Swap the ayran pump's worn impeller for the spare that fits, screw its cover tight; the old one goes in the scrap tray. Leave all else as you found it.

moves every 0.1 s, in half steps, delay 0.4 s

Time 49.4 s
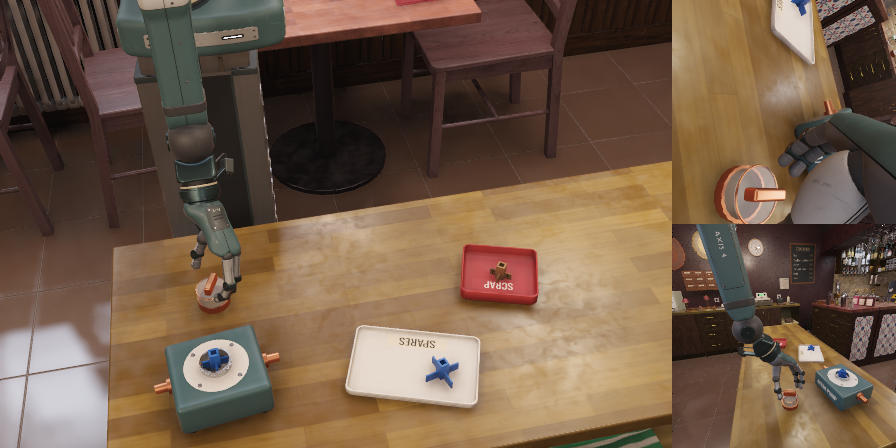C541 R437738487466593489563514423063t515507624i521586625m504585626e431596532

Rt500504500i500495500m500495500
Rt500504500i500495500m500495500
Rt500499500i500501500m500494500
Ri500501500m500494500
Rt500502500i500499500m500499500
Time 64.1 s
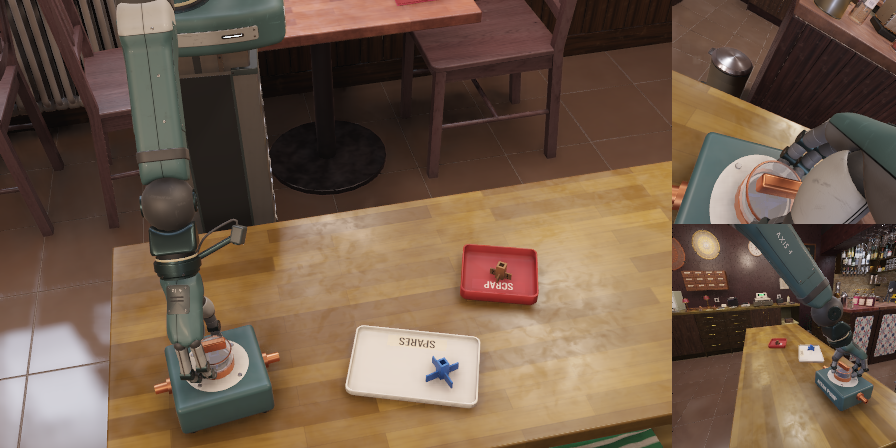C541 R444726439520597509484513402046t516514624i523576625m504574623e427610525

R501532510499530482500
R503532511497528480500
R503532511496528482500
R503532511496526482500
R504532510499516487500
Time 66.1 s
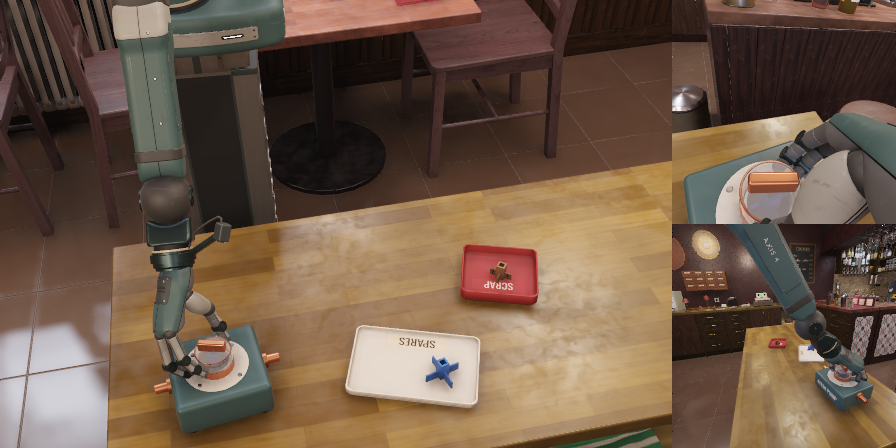C541 R443727440547587485448514415048t515513624i523577626m504576623e425607526

R507492496508474520500t500495500i498507500m500509501
R506494497507472518500i498501500m500500501
R504496496507472518500t500502500
R504498496507472518500
R504498499504472518500
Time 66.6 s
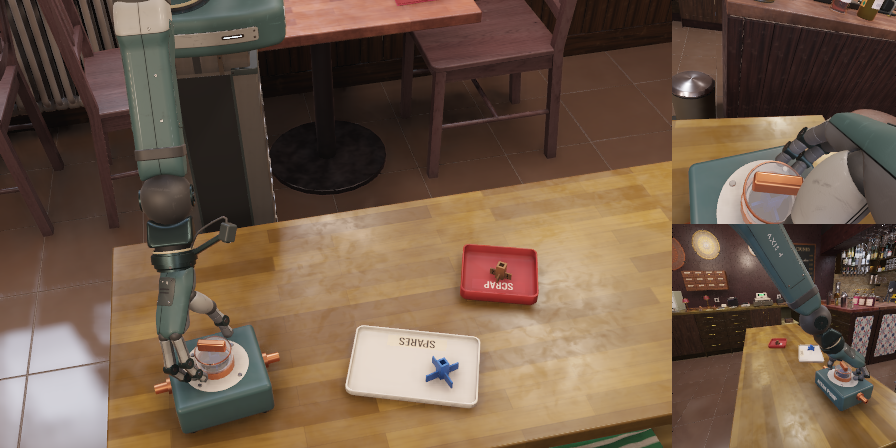C541 R444726440539592496460513410073t516503624i523590626m504592625e426607526

R504498499503470517500
R504500499503470517500
R504500499501472516500
R504500499501472516500
R503500500500470517500
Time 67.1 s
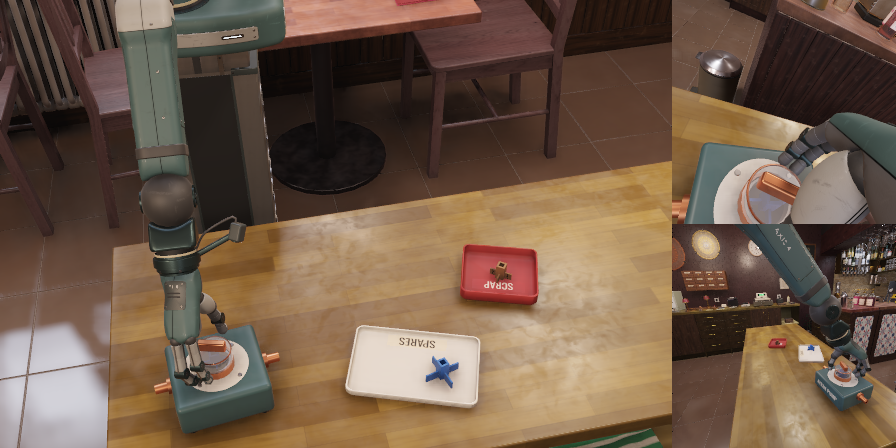C541 R444725439521597510483514402070t515504624i521589625m504589625e427609525

R503500500499470516500
R506500500499470516500
R504500501497470514500
R504502501496470516500
R504500501497472514500
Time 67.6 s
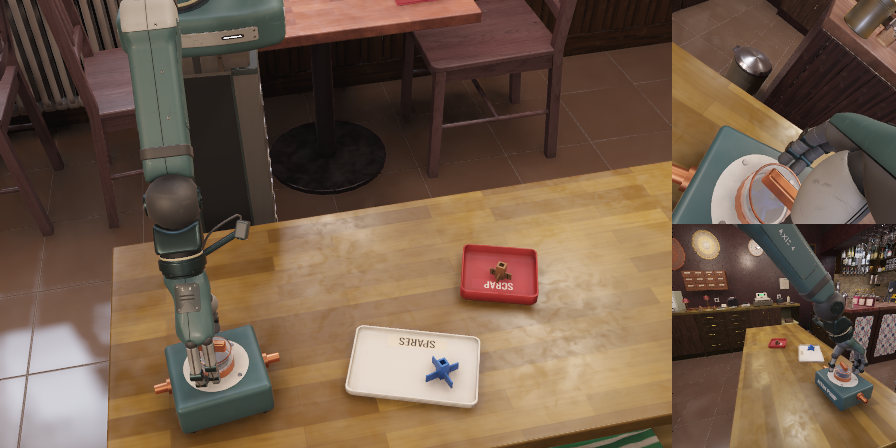C541 R445725439500599514511514402070t515504624i521589625m504589625e428610525

R501500501497484508500
hold
R500500500500500500500
R500500500
Rt500506500i500495500m500495500
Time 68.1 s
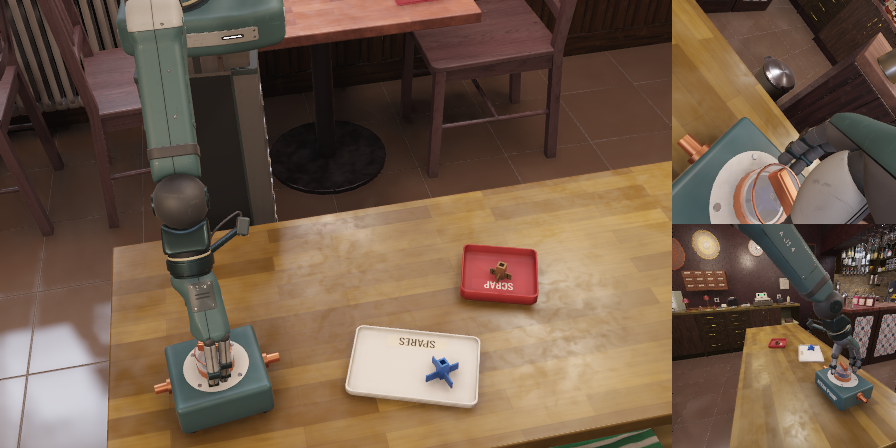C541 R445725439485598510532514406070t515504624i521589625m504589625e429610525

R500502500
R500504500i500495500m500495500
Rt500505500i500495500m500495500
Rt500505500i500495500m500495500
Ri500495500m500495500
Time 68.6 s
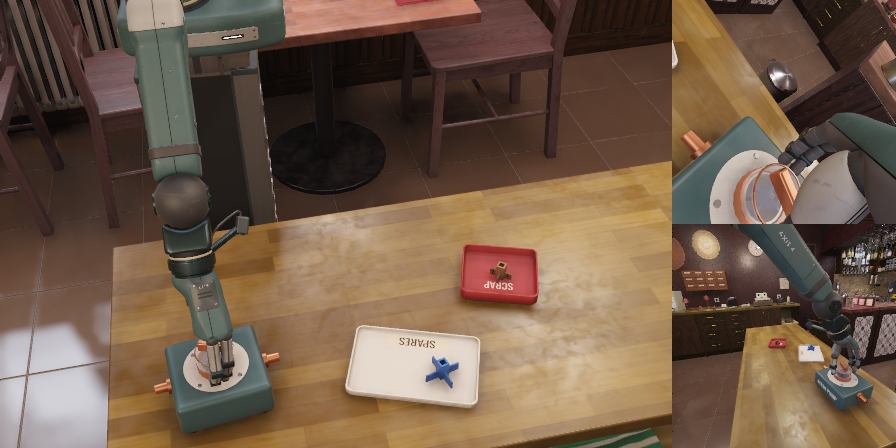C541 R445725439485598509533514407065t515507624i521587625m504587625e429610525

Rt500504500i500495500m500495500
Rt500499500i500499500m500495500
Rt499500500m500499500
Rt500514499i500491499m500496499
Rt502530494i499481497m500492498
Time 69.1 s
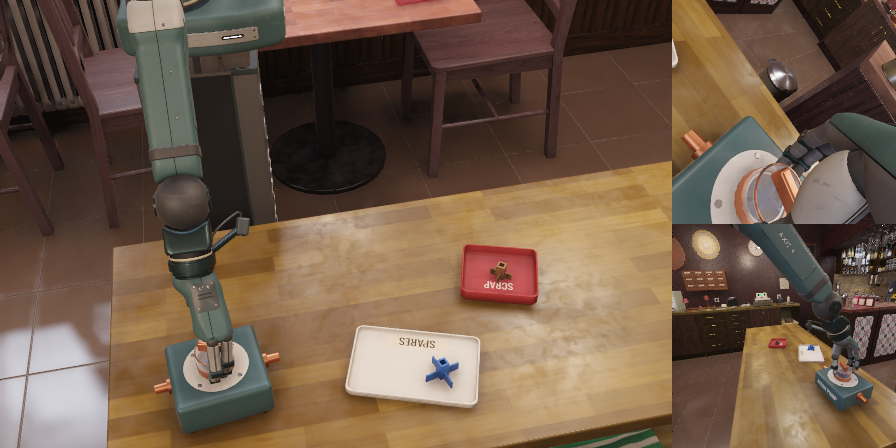C541 R445725439485598509533514407052t516513624i521580625m504580625e430610525

Rt503540489i499474494m500487496
Rm500487496
Rt503539488i499473493m500485496
hold
R499500499m501485496
R497506500501504499500
R497512500503510494500
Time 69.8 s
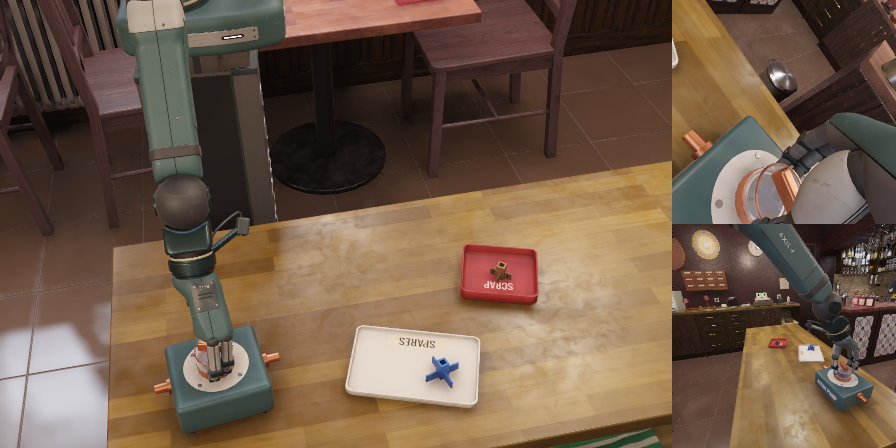C541 R445726439485598509533513407046t515516624i521578625m503577625e430610525

R496518501504518490500
R494524503506524489500
R493528504504526487500
R492532506504526487500
R489532506506528486500
R490532507506528486500
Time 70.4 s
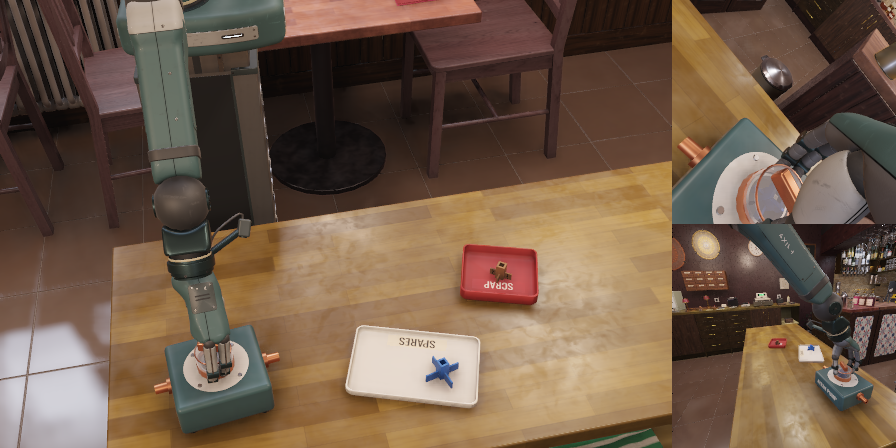C541 R446726439492599511523513403046t511515624i521576625m504577625e429611525

R490532507506528486500
R489532508506528486500
R489532508504528484500t512540489
R486532508503528486500
R486532508504520490500
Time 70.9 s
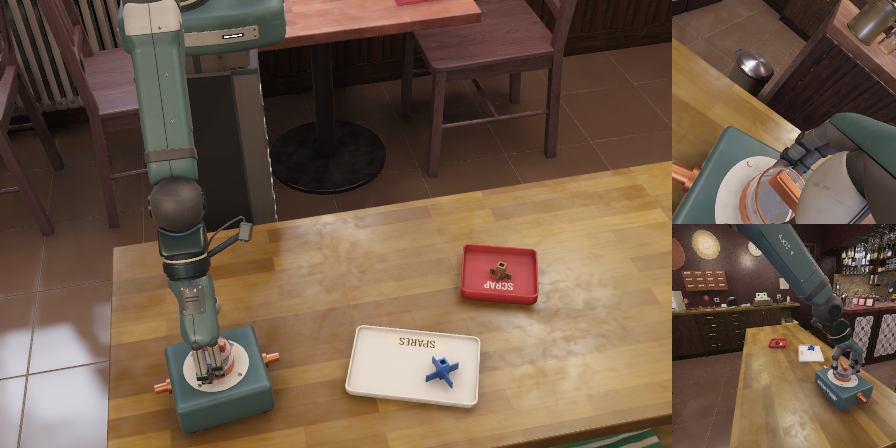C541 R446726439508599512502512401045t505515623i523574625m505576624e428611524

hold
hold
R492518506t513530495i497483496m499489499
R497504503504504499500t504510500i499494499m499496500
R496502501t500499500i500501500m500501500
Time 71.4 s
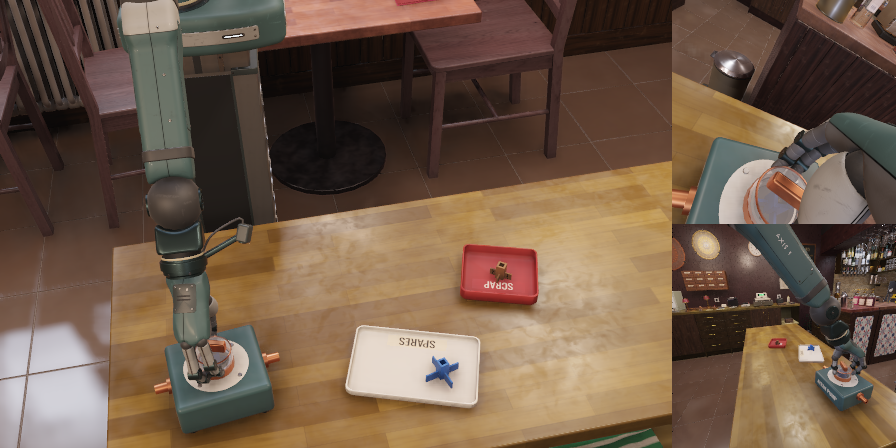C541 R446726439518598510488512401044t500517622i524573625m506577624e428610525

R496498501t500497500i500503500m501502500
R494482503t501495500i500505500m501504500
R494462503t509483501i499518500m500516501
R497448506500500500500t512475501i497531498m498528500
R499444513500496503500t512477500i497524498m498522500
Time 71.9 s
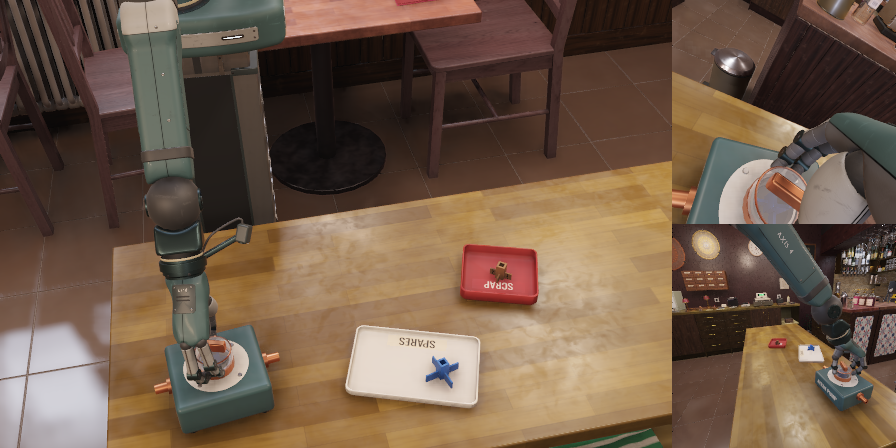C541 R446726439518598511487514402048t499515622i525576626m506580624e428610525

R497448528500492506500t508487499i497512498
R494452545500486508500i499501500
R491456557499484510500t503499500
R491462559499482510500
R493472549500484508500
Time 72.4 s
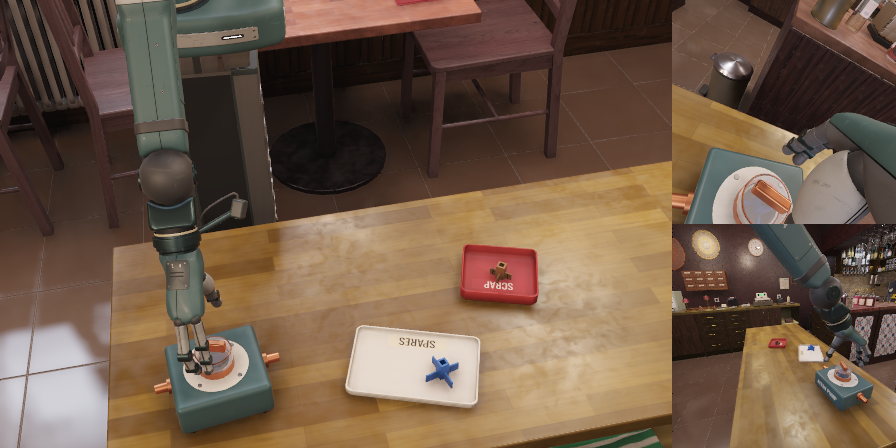C541 R445713442517598511489513401096t512488623i522603625m505606625e427599530

R497480534501490507500
R499490518503494503500
R500498506501498501500
hold
hold
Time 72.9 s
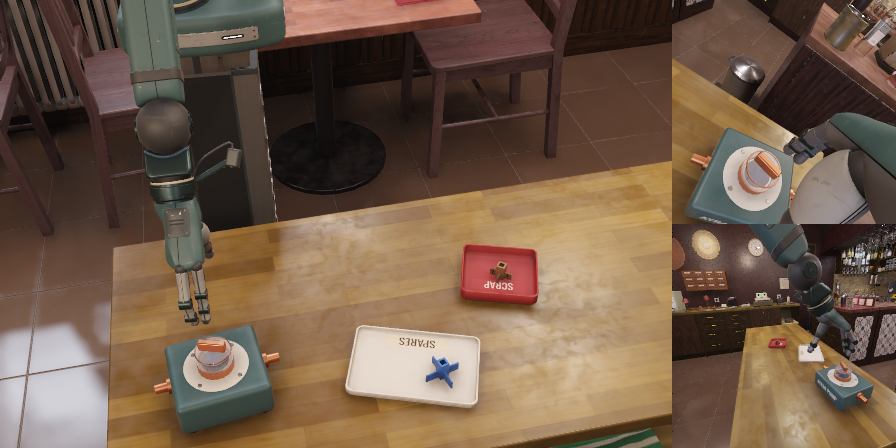C541 R443703456507599512503512401096t515487623i522606624m505606625e426585539

hold
hold
hold
hold
hold
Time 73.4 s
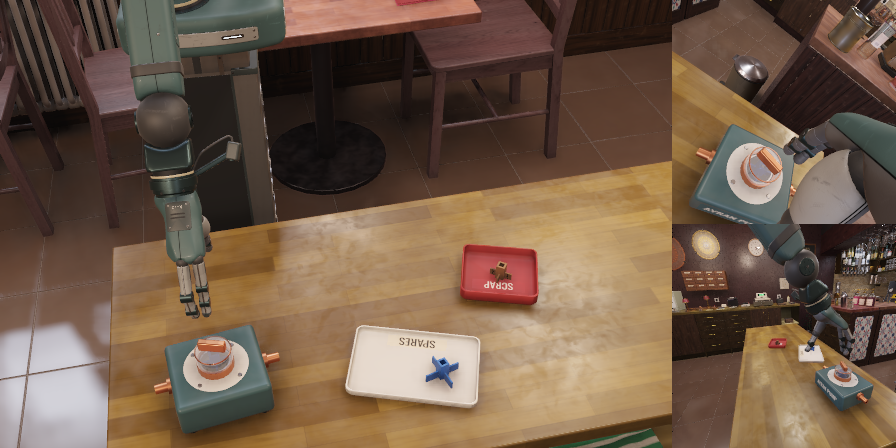C541 R443704457507599512503512401096t515487623i522606624m505606625e426585539

hold
hold
hold
hold
hold
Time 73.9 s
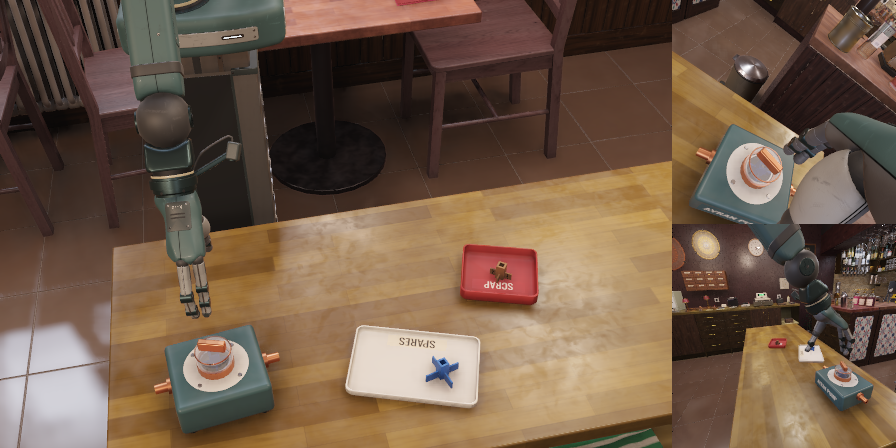C541 R443704457507599512503512401096t515487623i522606624m505606625e426585539

done
